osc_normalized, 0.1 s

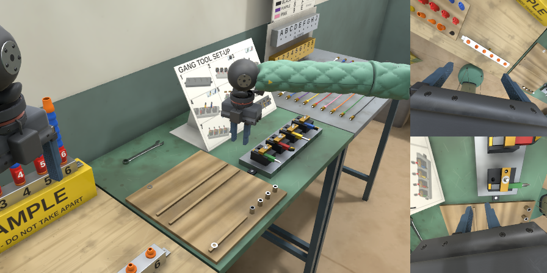R 624 -637 960, -1 0 -100, -99 13 1, 28. L 744 6 1207, 0 0 -100, 0 -100 0, 110. Camera 350 268 1559, 33 -78 -53, -92 -40 0

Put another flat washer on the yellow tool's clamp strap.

[0.115, 0.121, -0.002, 0.005, -0.012, -0.025, 0.48, 0.000, 0.000, 0.000, 0.000, 0.000, 0.000, -1.00]
